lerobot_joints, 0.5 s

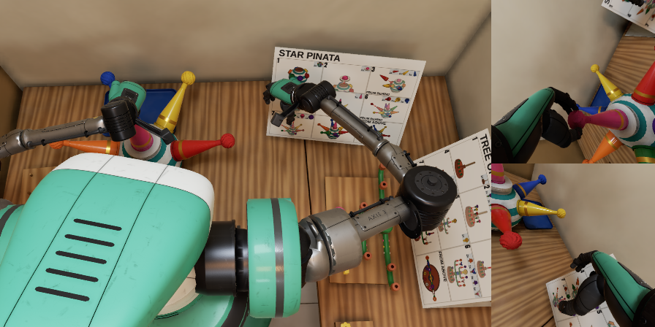R joints 68 72 -86 106 77 -38 1, 474 -262 232, 0 -1 -100, 82 57 0, 70, tips 15 5 125, 23 89 126, 6 89 125, -10 40 66, -21 39 60. L joints 68 42 -72 132 33 -105 50, 408 113 362, 14 40 -91, -96 28 -2, 30, tips 13 -24 124, 24 -68 125, 6 -69 125, -10 -43 56, -22 -42 51. Torso joints 396. Base. Camera -131 -160 1312, 38 0 -92, -2 -100 0
{"right_j1.pos": 67.6, "right_j2.pos": 72.4, "right_j3.pos": -85.5, "right_j4.pos": 106.3, "right_j5.pos": 76.9, "right_j6.pos": -38.3, "right_j7.pos": 1.2, "right_grip.pos": 72, "right_thumb_x.pos": 15.1, "right_thumb_y.pos": 4.5, "right_thumb_z.pos": 124.5, "right_index_x.pos": 23.5, "right_index_y.pos": 89.1, "right_index_z.pos": 125.7, "right_middle_x.pos": 6.2, "right_middle_y.pos": 89.1, "right_middle_z.pos": 125.4, "right_ring_x.pos": -9.8, "right_ring_y.pos": 40.2, "right_ring_z.pos": 66.2, "right_little_x.pos": -21.0, "right_little_y.pos": 38.8, "right_little_z.pos": 59.8, "left_j1.pos": 67.6, "left_j2.pos": 42.2, "left_j3.pos": -72.1, "left_j4.pos": 132.2, "left_j5.pos": 32.6, "left_j6.pos": -104.7, "left_j7.pos": 49.7, "left_grip.pos": 31, "left_thumb_x.pos": 13.0, "left_thumb_y.pos": -24.2, "left_thumb_z.pos": 124.0, "left_index_x.pos": 23.9, "left_index_y.pos": -68.2, "left_index_z.pos": 125.1, "left_middle_x.pos": 6.1, "left_middle_y.pos": -69.4, "left_middle_z.pos": 125.1, "left_ring_x.pos": -10.4, "left_ring_y.pos": -42.9, "left_ring_z.pos": 56.2, "left_little_x.pos": -21.8, "left_little_y.pos": -41.6, "left_little_z.pos": 50.9, "t1.pos": 395.8, "forward.pos": 0.0, "left.pos": 0.0, "turn_left.pos": 0.0}

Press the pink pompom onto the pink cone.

{"right_j1.pos": 67.6, "right_j2.pos": 72.4, "right_j3.pos": -85.5, "right_j4.pos": 106.3, "right_j5.pos": 76.9, "right_j6.pos": -38.2, "right_j7.pos": 1.2, "right_grip.pos": 73, "right_thumb_x.pos": 15.3, "right_thumb_y.pos": 4.9, "right_thumb_z.pos": 124.5, "right_index_x.pos": 23.5, "right_index_y.pos": 88.7, "right_index_z.pos": 125.7, "right_middle_x.pos": 6.1, "right_middle_y.pos": 88.6, "right_middle_z.pos": 125.4, "right_ring_x.pos": -9.8, "right_ring_y.pos": 39.8, "right_ring_z.pos": 65.9, "right_little_x.pos": -20.7, "right_little_y.pos": 38.7, "right_little_z.pos": 59.8, "left_j1.pos": 67.8, "left_j2.pos": 42.3, "left_j3.pos": -71.7, "left_j4.pos": 132.2, "left_j5.pos": 33.1, "left_j6.pos": -104.8, "left_j7.pos": 49.4, "left_grip.pos": 38, "left_thumb_x.pos": 11.7, "left_thumb_y.pos": -20.3, "left_thumb_z.pos": 124.2, "left_index_x.pos": 23.3, "left_index_y.pos": -72.5, "left_index_z.pos": 125.3, "left_middle_x.pos": 5.7, "left_middle_y.pos": -73.5, "left_middle_z.pos": 125.4, "left_ring_x.pos": -10.7, "left_ring_y.pos": -43.2, "left_ring_z.pos": 56.1, "left_little_x.pos": -21.4, "left_little_y.pos": -41.6, "left_little_z.pos": 50.8, "t1.pos": 396.0, "forward.pos": 0.0, "left.pos": 0.1, "turn_left.pos": 0.0}
